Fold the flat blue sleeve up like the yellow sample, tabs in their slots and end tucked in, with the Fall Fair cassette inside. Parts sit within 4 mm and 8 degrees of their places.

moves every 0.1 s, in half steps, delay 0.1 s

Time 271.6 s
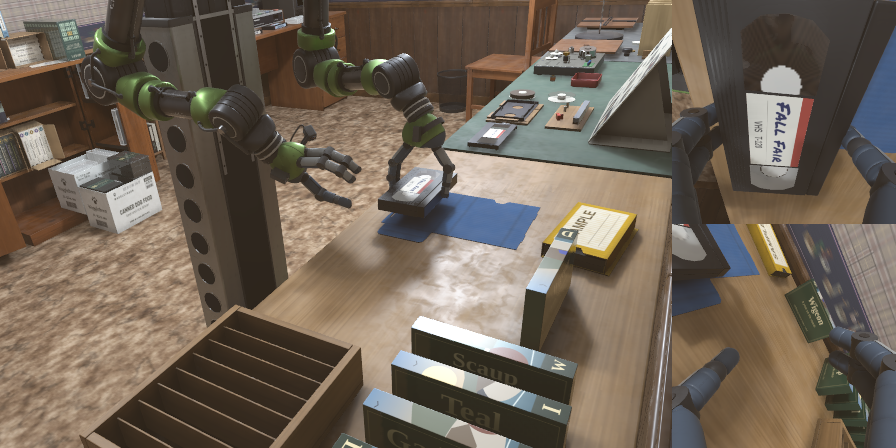C527 R495596479587537467515417446080t500451646i512548647m488548647e377551536 L534617520491598485586500448097t500556646i512443647m488443647e477568610

hold
R495498499
hold
hold
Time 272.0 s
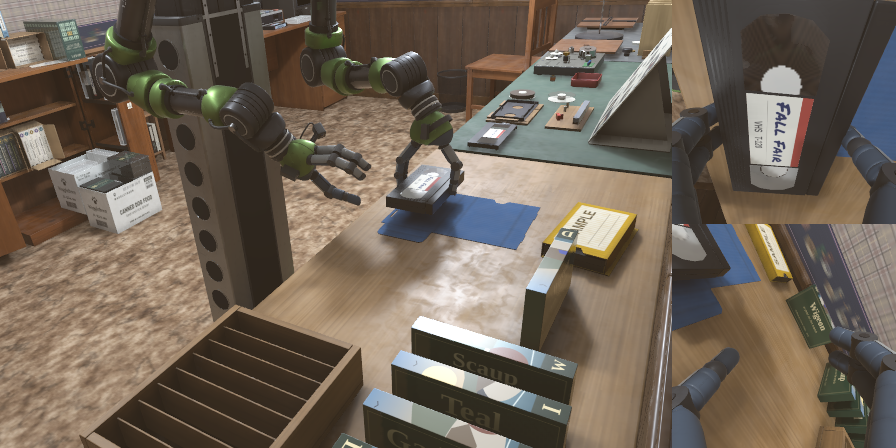C527 R498596481587537467514417446080t500451646i512548647m488548647e382551539 L536616521491598485586500448097t500556646i512443647m488443647e482568613

hold
hold
hold
hold
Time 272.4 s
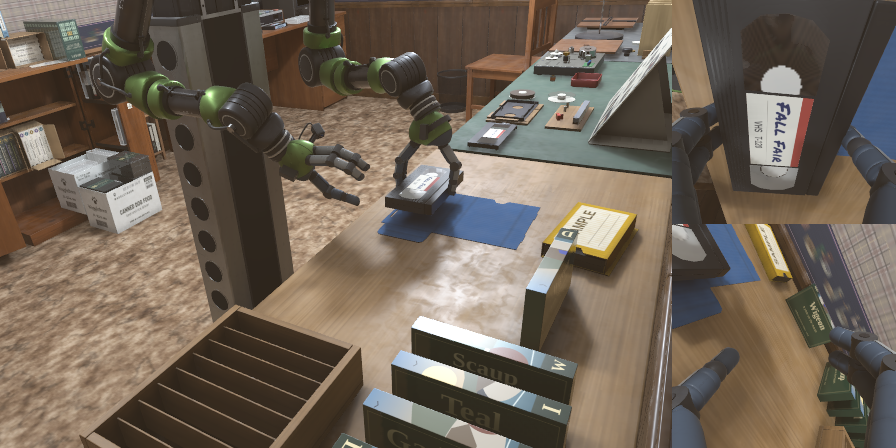C527 R498596481587537467514417446080t500451646i512548647m488548647e382551539 L536616521491598485586500448097t500556646i512443647m488443647e482568613

hold
L498506501
L499518503
L500532507
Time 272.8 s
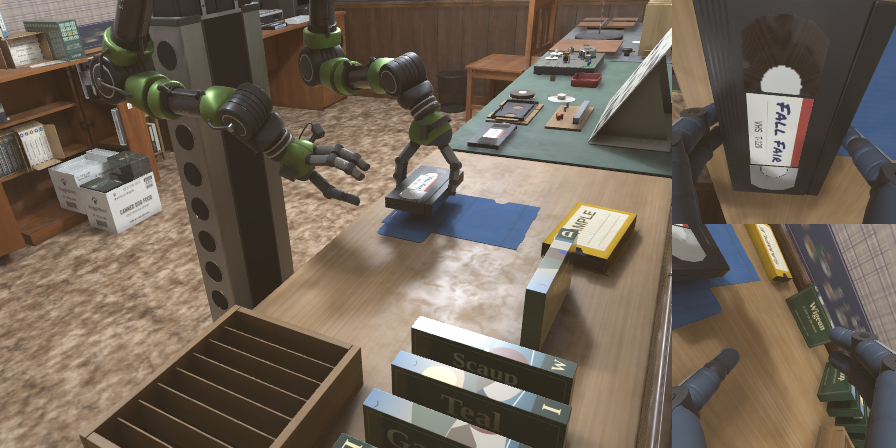C527 R498596481587537467514417446080t500451646i512548647m488548647e382551539 L536617521491598485586500448097t500556646i512443647m488443647e482568613

L500540507
L500540507500498500500
L499534505
L499524503
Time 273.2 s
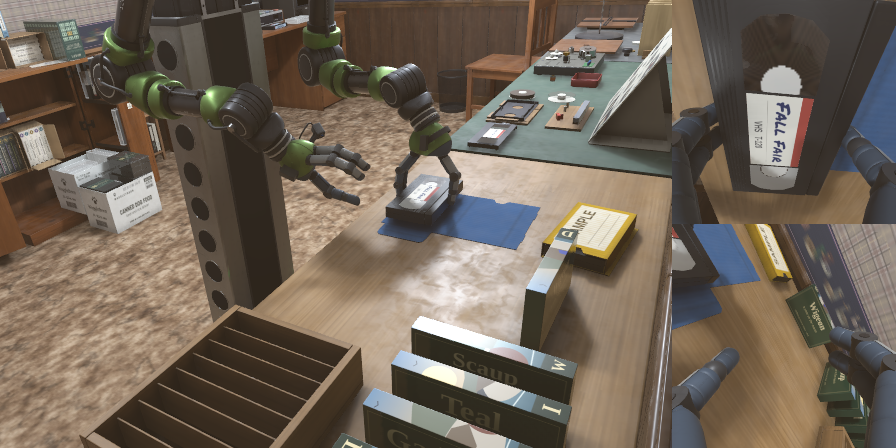C527 R498596481587537467514417446080t500451646i512548647m488548647e382551539 L536623522491598485586500449097t500556646i512443647m488443647e481568613

L498514501
L500508500
hold
hold
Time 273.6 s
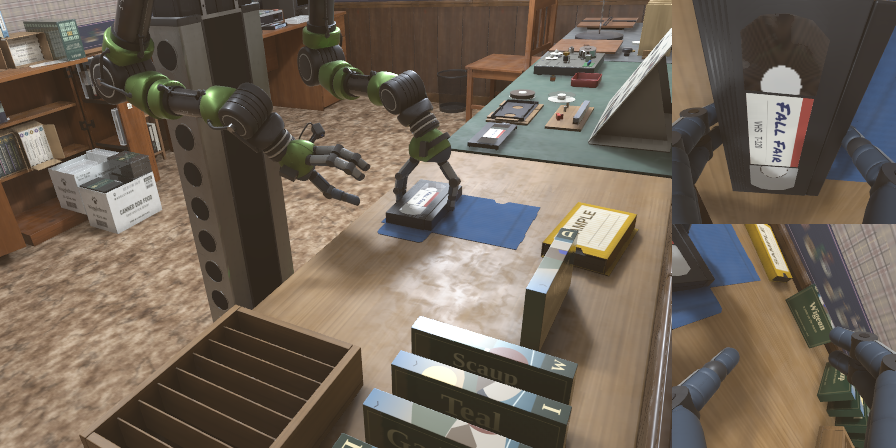C527 R498596481587537467514417446080t500451646i512548647m488548647e382551539 L536626523491598485586500449097t500556646i512443647m488443647e481568614

hold
Lt500482501i500515501m500515501
Lt500499501i500499500m500499500
Lt500521496i500479495m500479495
Lt500537489i500460485m500460485
Lt500540483i500459482m500459482
Lt500528484
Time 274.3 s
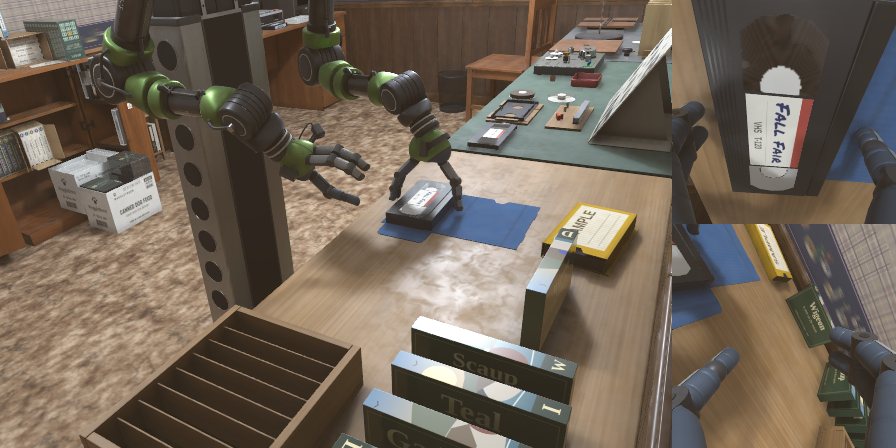C527 R498596481587537467514417446080t500451646i512548647m488548647e382551539 L536626523491598485586500449126t500588638i512409637m488409637e481568614

Lt500515488
Lt500507494
hold
R505502501499500503500 L500494500
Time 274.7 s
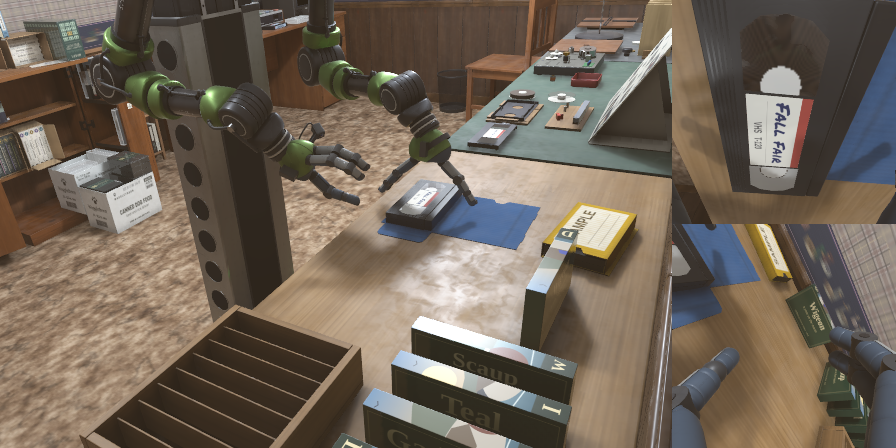C527 R498596481587537467514417446080t500451646i512548647m488548647e382551539 L536626523491598485586500449126t500602627i512398629m488398629e481568614

R514510504499498510500 L500486500
R527520507498494520500 L511474498500500493500
R543530510496492533500 L526466494500500484500
R553536511495490540500 L546464487498498473500
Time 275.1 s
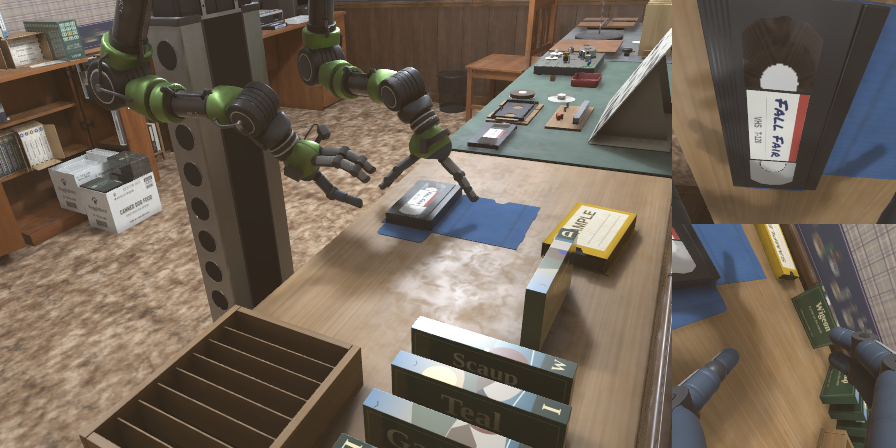C527 R500598481585542468521418447080t500451646i512548647m488548647e382553534 L537624523493599485586498449126t500603627i512398629m488398629e481568614

R560540511493490543500 L562466483498498464500
R561542513493490543500 L570470480498498462500
R560544516493490543500 L571472482499498459500
R553548520488492539500 L560480484498498464500
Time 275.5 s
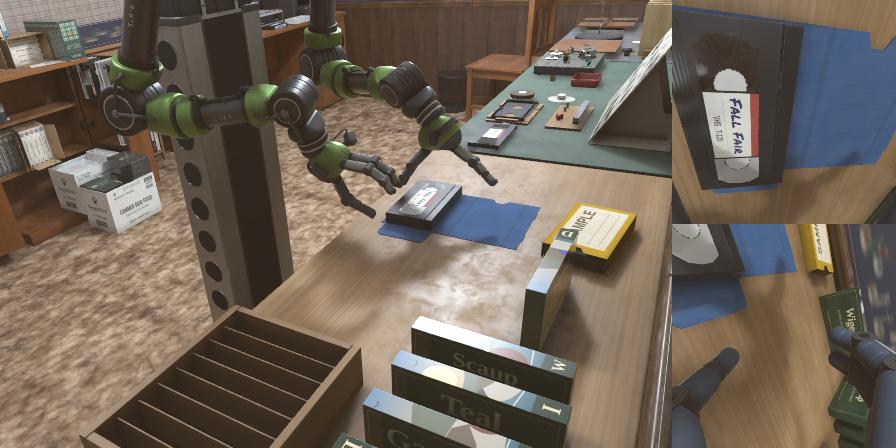C527 R511607484573562471546425453080t500451646i512548647m488548647e396564515 L549618519515598484584479450126t500603627i512398629m488398629e483568612

R544554523482494536500 L542494489498498473500
R531556526477496527500 L524510493
R520548523477498520500 L511522498
R511538519482500513500 L503524501
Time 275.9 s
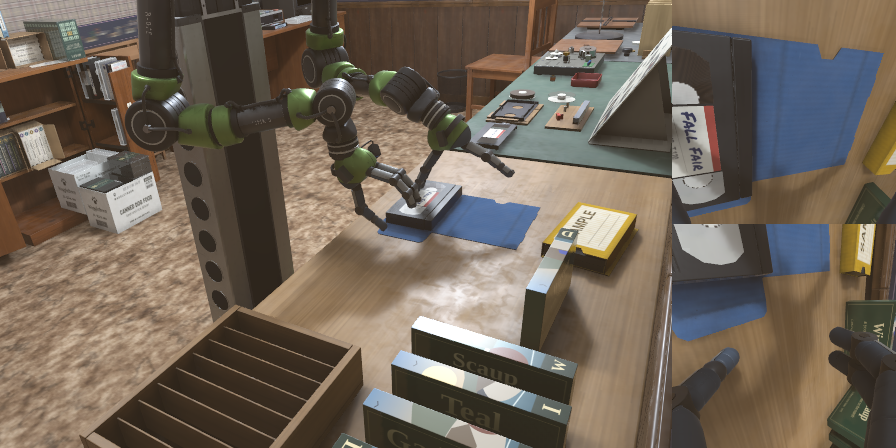C527 R517616487562570465560429463080t500451646i512548647m488548647e407568508 L555618518526595484582470451126t500603627i512398629m488398629e484569610

R505526513487500510500 L499522503
R502516508 L498520504
R500508504497500502500 L498518504
Li500502501m500502501
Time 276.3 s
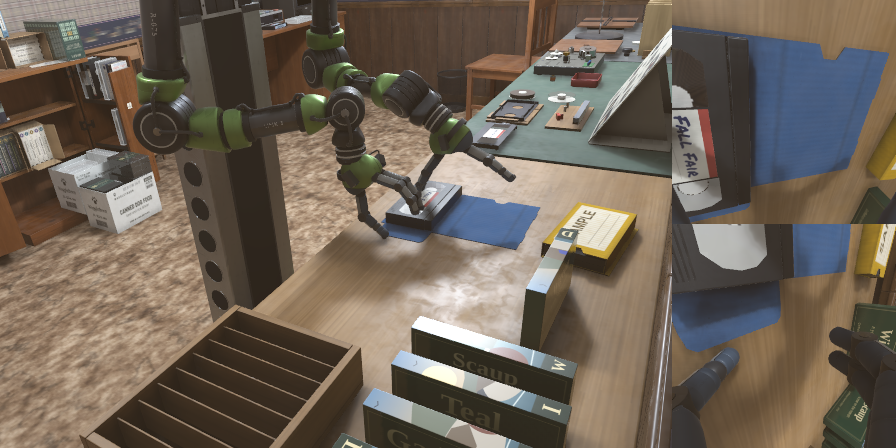C527 R518619489559571461563430467080t500451646i512548647m488548647e410568506 L555619518524596485582472450126t500603627i512396628m488396628e484569609

hold
hold
Li500501501m500501501
hold
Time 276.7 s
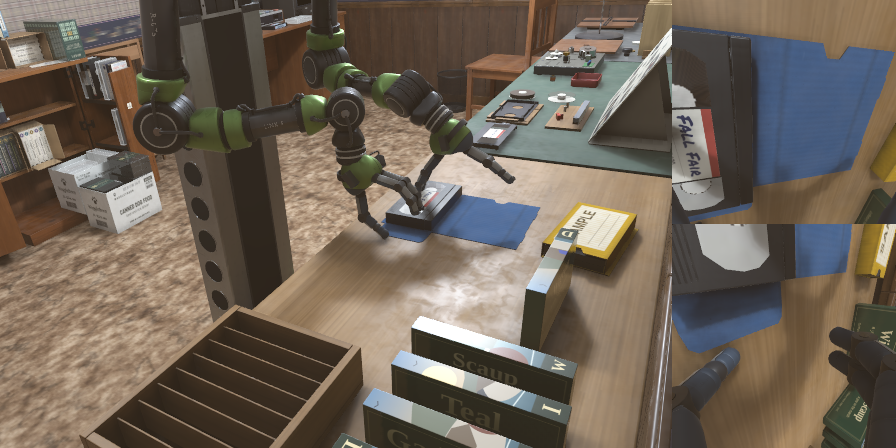C527 R518620489559570461562429467079t500451646i512548647m488548647e410568506 L555620518523596486582473450126t500603627i512398629m488398629e484569609

R501500502
R503502505500502500500
R505502509 Li500502501
R505500509
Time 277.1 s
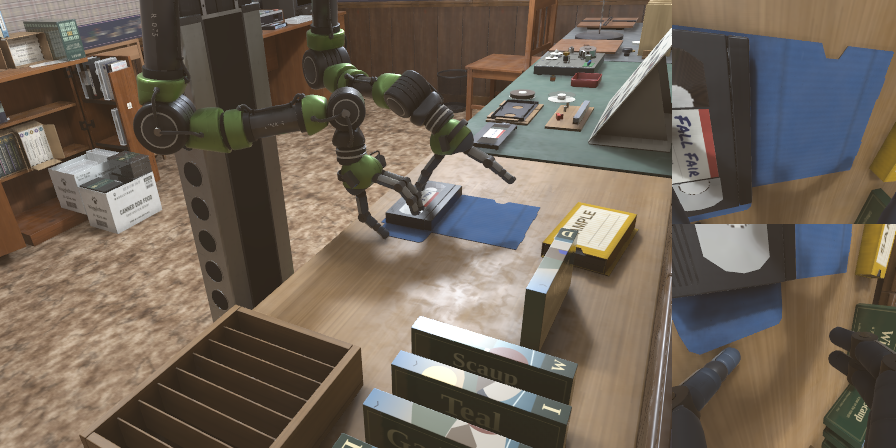C527 R518620490559571461562429467078t500452646i512548647m488548647e410568506 L555620517523596486582473450126t500603627i512397628m488397628e484569609

R504492507502500499500 Lm500502501
R502484503503500498500 L500514504495498491500
R501476502510500494500t500498500
R501470502517500490500
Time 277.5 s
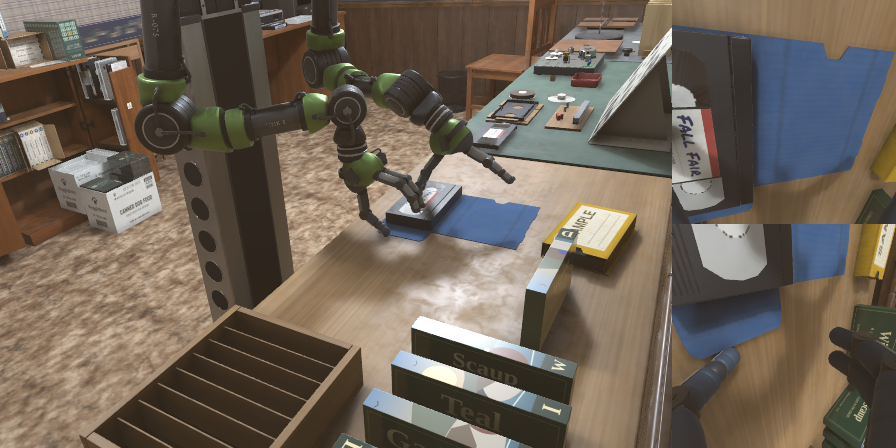C527 R518618490559571461562429466079t500451646i512548647m488548647e410568506 L555620518523596486582473450126t500603627i512398629m488399629e484569609

R502468503524500486500
R504468507530500480500t500498499
R506472510534500478500
R509478516534500478500 Li500499500m500499500
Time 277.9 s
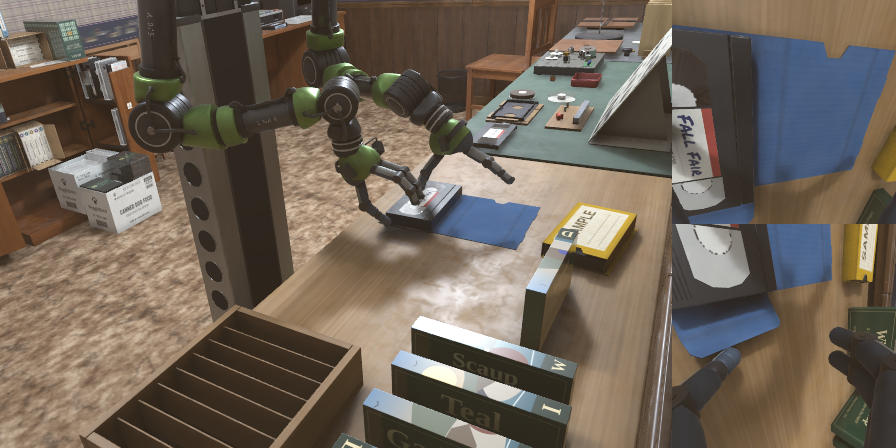C527 R518614491564571470557430457078t500453645i512548647m488548647e408568508 L555620518523596486582474449126t500603627i512399629m488399629e484569609

R514486520535500477500 Lm500499499
R516494523537500476500t500495500
R517504525539502475500t500493501 Li500501501
R519512524540502474500 Li500502501
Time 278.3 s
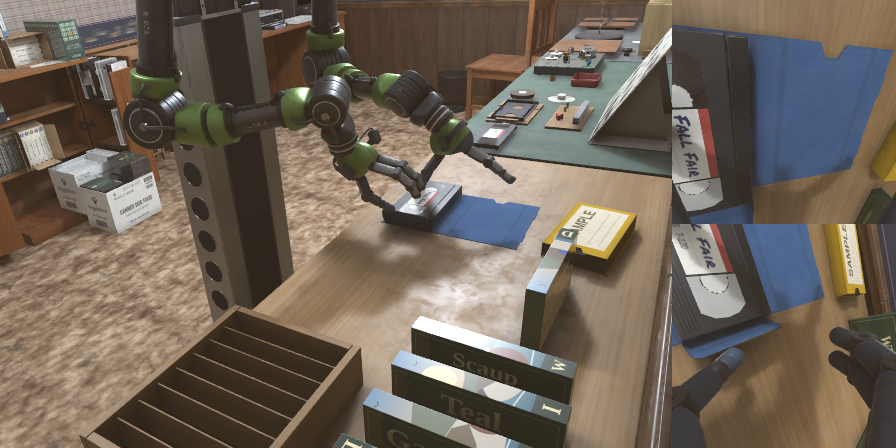C527 R520610494573567485549434443075t500455645i512548647m488548647e405567511 L555620517523596486582473450126t500603627i512396628m488397628e484569609

R517524520540502474500t500490501
R513532514539502472500
R506532506534502475500t500491500
R499528498526502480500
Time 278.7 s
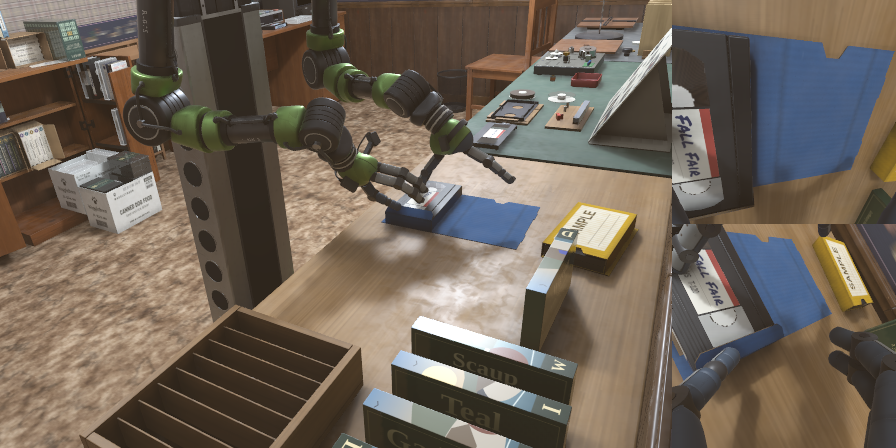C527 R522613497581558499540443429079t500451646i512548647m488548647e404567514 L555620518523596486582473450126t500603627i512397628m488398628e484569609

R498524497516502488500t500493499
Li500501501
hold
hold
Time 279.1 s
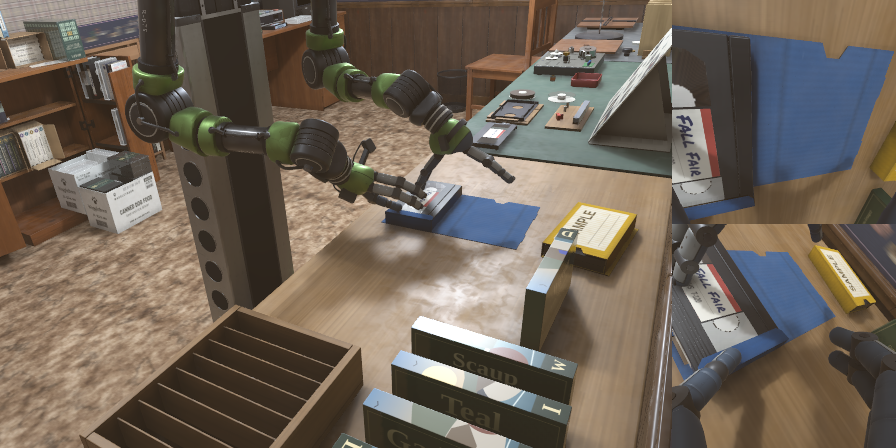C527 R522615497585552505536448422078t500453645i512548647m488548647e404566517 L555620518523596486582473450126t500603627i512397628m488398629e484569609

Rt500491500
Rt500490500 L500514504
L500502504i500502501
L501480502
L518466483494496490500
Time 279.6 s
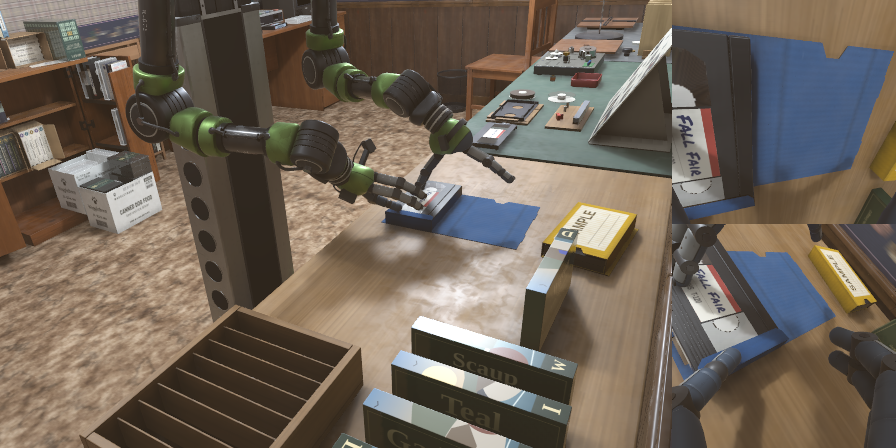C527 R522615497585552505536449422078t500452645i512548647m488548647e404566517 L555619518523596486582473450126t500603627i512398629m488398629e484569609

Rt500489500 L545462450492494486500
L570466422492492486500i500497498
Rt500489499 L585474407492490486500
L589478399492490486500
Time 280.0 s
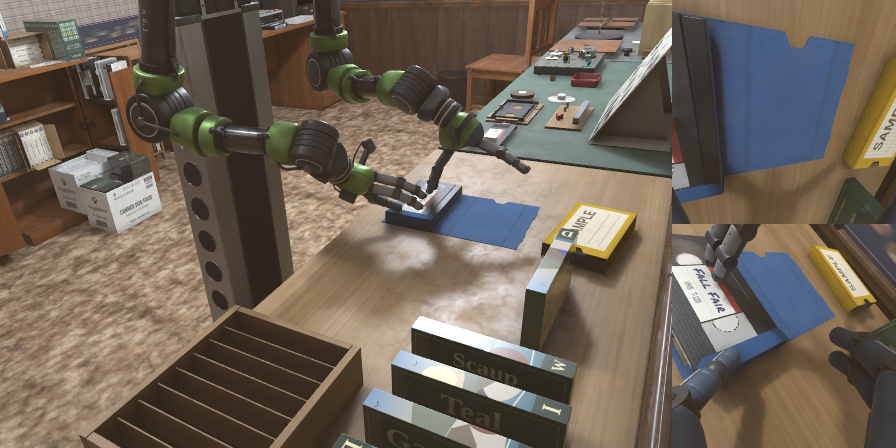C527 R522615497585552505536449422079t500452646i512548647m488548647e404566517 L562614510530594483582465454126t500603627i512399630m488399630e487570604

Rt500489499 L591480398492490486500
R500512500 L592484396492488486500
Rt500489499 L592488396493486483500
L590490397493484483500
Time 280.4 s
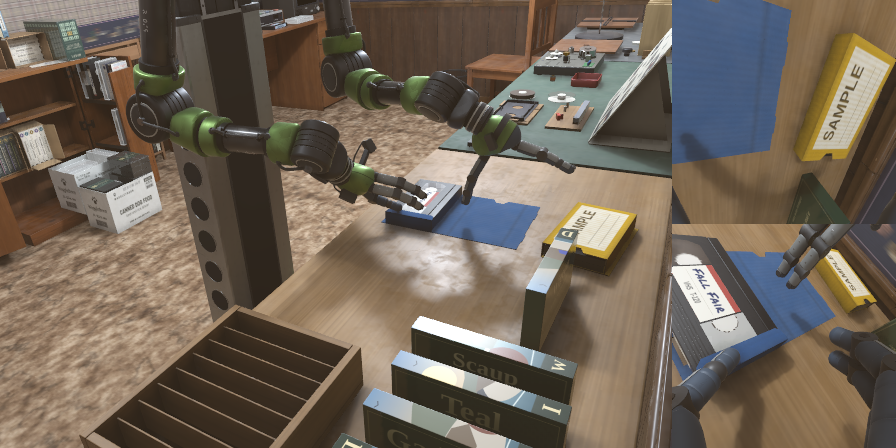C527 R522615497585552505536449422079t500452645i512548647m488548647e404566517 L578611493538590482581457461126t500603627i512398628m488399630e497569587

L590492397493482483500
L589500402494484485500
L587518415494488490500
R498512501496500500500 L570534438496494493500
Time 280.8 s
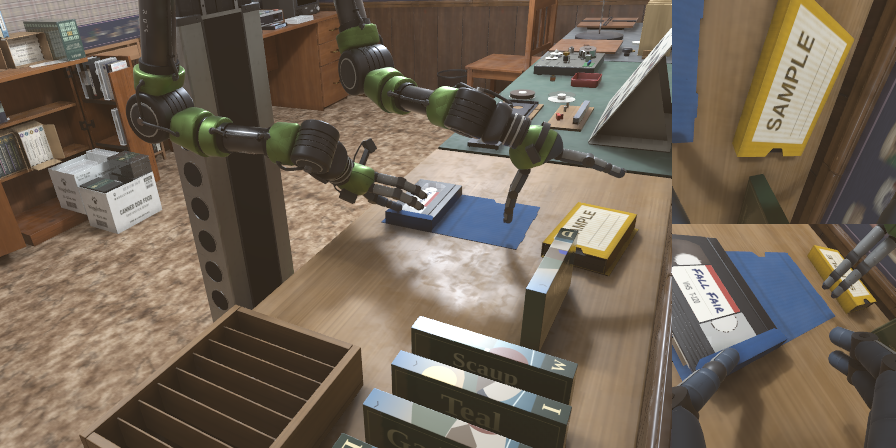C527 R522615497585552505536449422080t500451645i512548647m488548647e404566517 L594610476548586483581449470126t500603627i512398628m488399630e508564567

L544544468
L516544491
L499536503
L489524509
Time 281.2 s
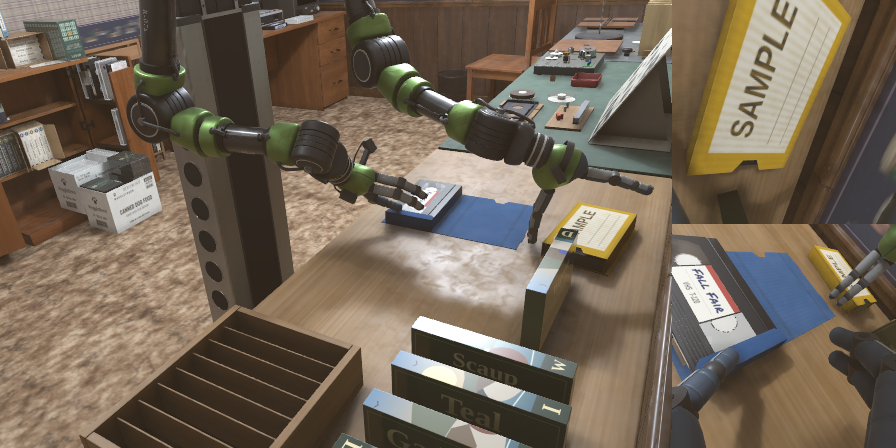C527 R522615497585552505536449422080t500451645i512548647m488548647e404566518 L601617470550585483580447472126t500603627i512398628m488399630e516558556

L482512513
L480504514
Rt500490500 L485498511
L491490508m500497498
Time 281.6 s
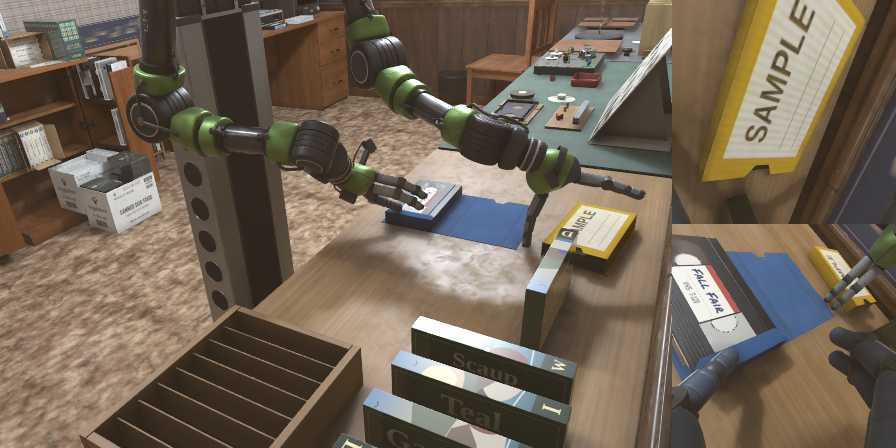C527 R522615497585552505536449422080t500451645i512548647m488548647e404566518 L599619471550585482580447472126t500603627i512400631m488399630e514559558

L494480506i500496497m500498499
L501476502i500495495m500499499
L513482495i500494494
L518500492i500493494
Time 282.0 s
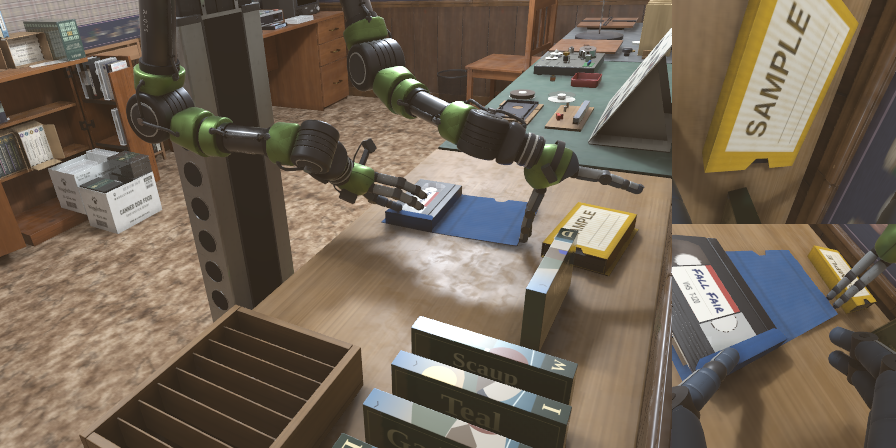C527 R522615497585552505536449422080t500451646i512548647m488548647e404566518 L598616472550585482580447472126t500603627i512401631m488398629e513560559

Rt500490499 L516520491
L502528499i500498498
L489520509
L482508513i500501501
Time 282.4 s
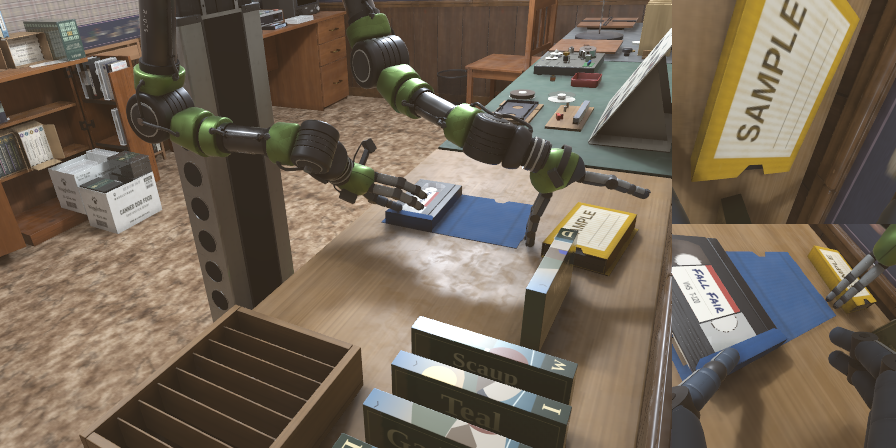C527 R522615497585552505536449422080t500451646i512548647m488548647e404566518 L600619471550585483580447472126t500603627i512398628m488399629e515558557

L485498511
L492490507
L496478505i500495496
L494462506i500494495
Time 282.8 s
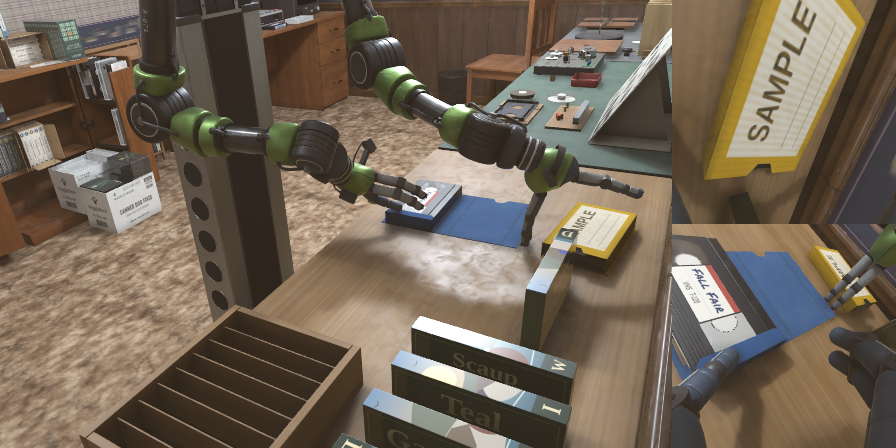C527 R522615497585552505536449422080t500451646i512548647m488548647e404566518 L598618472550585482580447472126t500603627i512402632m488399630e514559558

L492446509500498500500i500493494
L489436513500494500500
L485428518501492502500i500492492
L478428522501490502500i500491492
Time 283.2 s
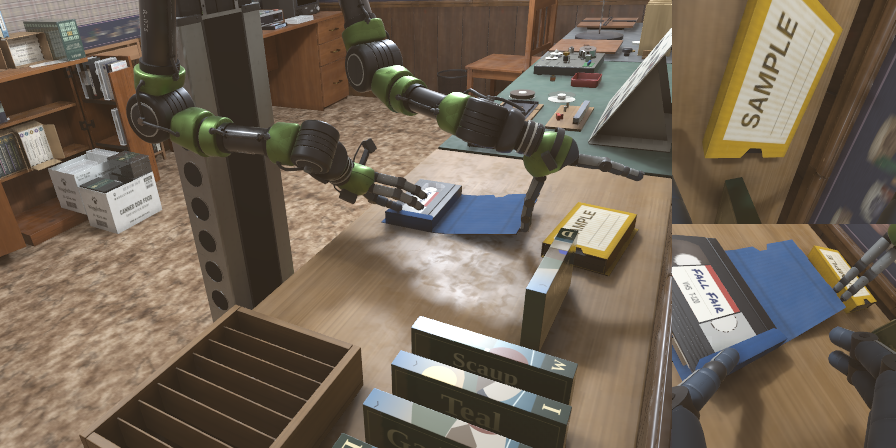C527 R522615497585552505536449422080t500451646i512548647m488548647e404566518 L597609473551584483580446474126t500603627i512402632m488399630e512561561

L473432525503492501500i500490491
L468440528503494501500i500489490
L462448529i500488489
Rt500491499 L464464526501498502500i500488488
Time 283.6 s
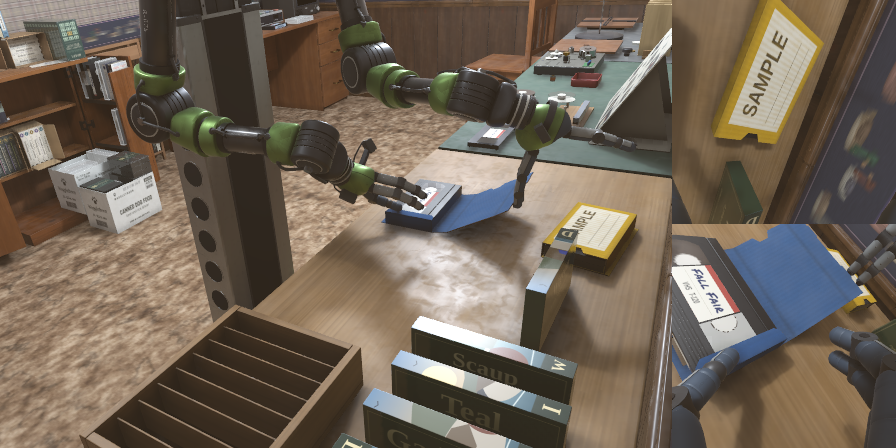C527 R522615497585552505536449422080t500451646i512548647m488548647e404566518 L594598476552584486581446478126t500603627i512403632m488399630e510562564

L474480520i500486487
L485494511i500486486
Li500487487
hold
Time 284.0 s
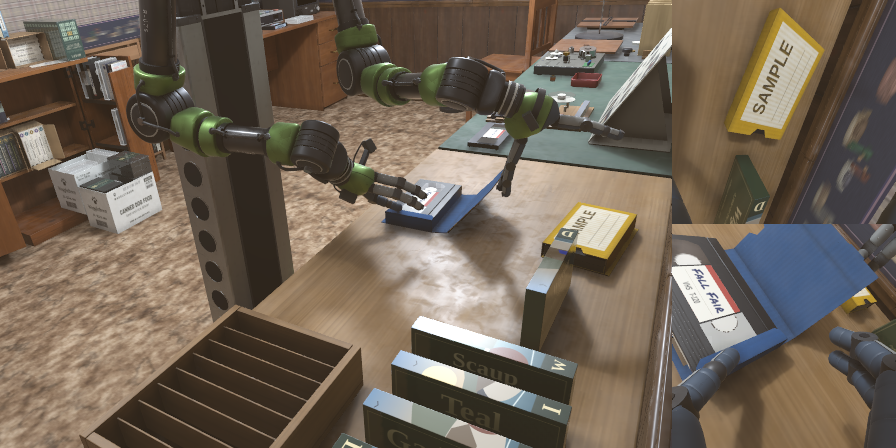C527 R522615497585552505536449422079t500451645i512548647m488548647e404566518 L590595479551585486582447478126t500603627i512391623m488399630e507564567

Li500496495
Li500497495
Li500497496
Li500498496
L501498502i500498495
Li500498495
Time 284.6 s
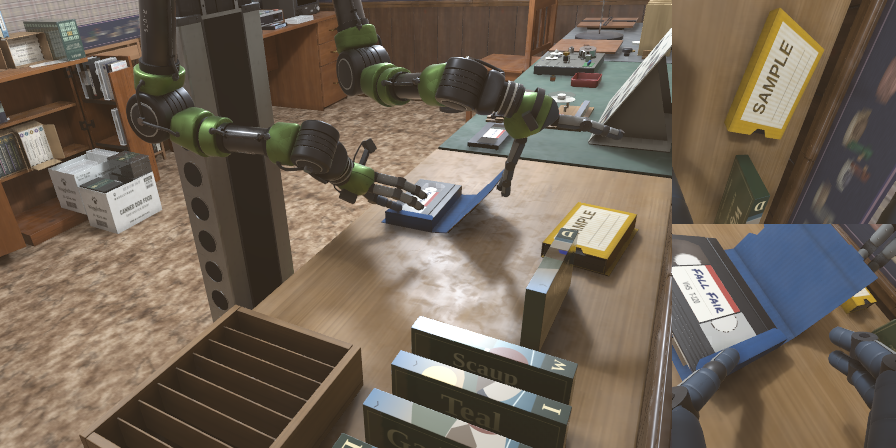C527 R522615497585552505536449422079t500451645i512548647m488548647e404566518 L589595479551585486582447478126t500603627i512393625m488399630e507564567

Li500498494
Li500498494
Li500498493
Li500497492
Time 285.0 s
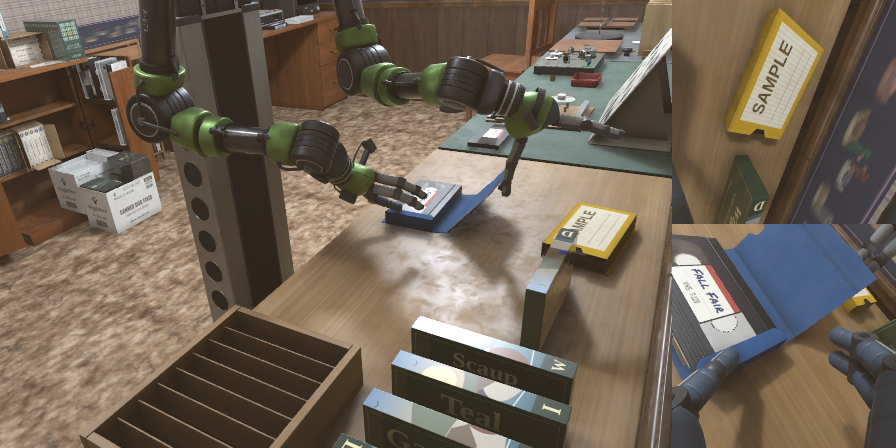C527 R522615497585552505536449422079t500451645i512548647m488548647e404566518 L590594479551585486582447478126t500603627i512394626m488399630e507564567

L497502502i500496491
L490522506502506508500i500495490
L478546510506512518500i500494488
L467570515508518525500i500494487
L457584518509522527500i500494488
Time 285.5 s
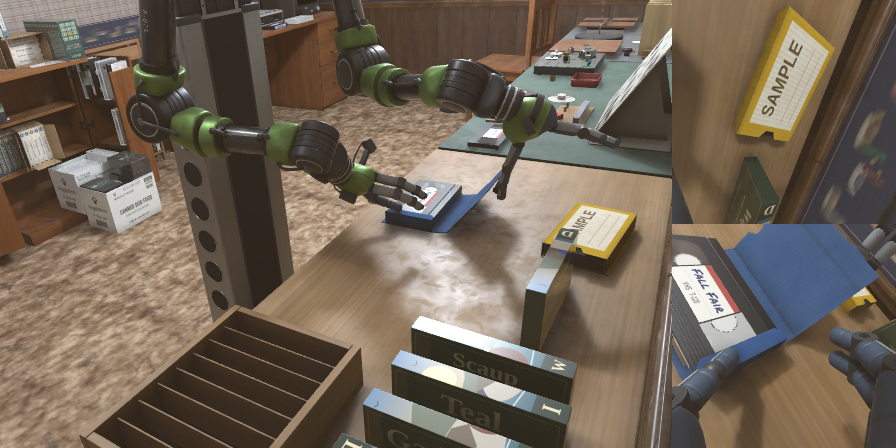C527 R522615497585552505536449422080t500451645i512548647m488548647e404566517 L588599480546588486584452474126t500603627i512392624m488399630e507564568

L451594519512522528500i500496490
L448598521512522528500i500497491
L445596521513522527500i500498492
L445590521512522525500i500498492
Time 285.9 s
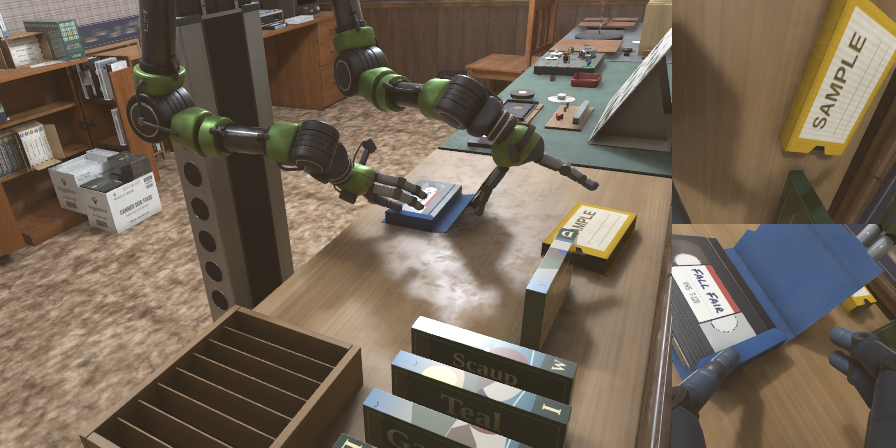C527 R522615497585552505536449422080t500451645i512548647m488548647e404566517 L579615483530595487586468461126t500603627i512389620m488399630e505566571

L449570520510518522500i500497491
L454546520507514517500i500497491
L461522520506508510500i500494488
L467502519i500493487
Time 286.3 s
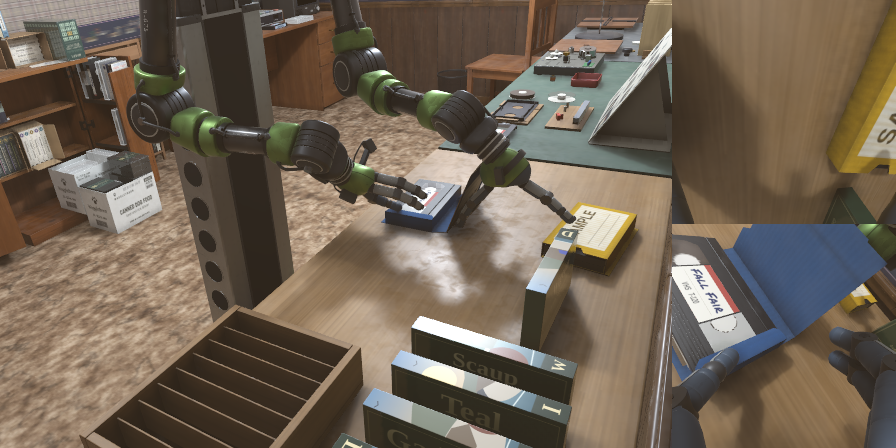C527 R522615497585553505536449422080t500451645i512548647m488548647e404566518 L571626485517598490585480450126t500603627i512396628m488399630e505566574

Rt500491500 L472490516i500492487
L472486519i500492487
Rt500492500 L472488519i500492487
L473488518i500492487
